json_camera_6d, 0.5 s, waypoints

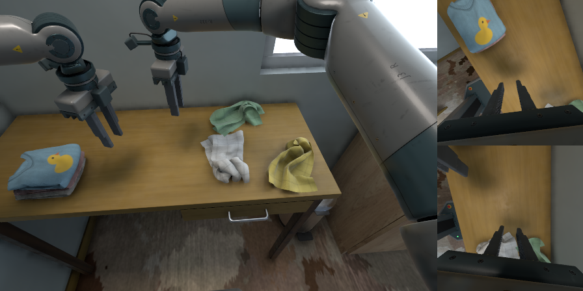R -128 -119 661, -1 66 75, 18 -74 65, 35. L -289 -23 581, 1 66 75, 26 -73 64, 35. Base. Head -5 49. Camera 1419, 0 -66 -75
{"right": {"position": [-0.128, -0.119, 0.661], "rotation": [-0.984, -0.139, 0.112, 0.179, -0.741, 0.647], "gripper": 0.035}, "left": {"position": [-0.289, -0.023, 0.581], "rotation": [-0.966, -0.192, 0.176, 0.260, -0.726, 0.636], "gripper": 0.035}, "base": [0.000, 0.000, 0.000], "head": [-0.081, 0.851]}

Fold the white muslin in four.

{"right": {"position": [-0.005, -0.071, 0.716], "rotation": [-0.971, 0.059, -0.230, -0.195, -0.747, 0.635], "gripper": 0.035}, "left": {"position": [-0.183, -0.054, 0.670], "rotation": [-0.964, 0.238, 0.116, -0.104, -0.743, 0.661], "gripper": 0.035}, "base": [0.000, 0.000, 0.000], "head": [-0.082, 0.851]}
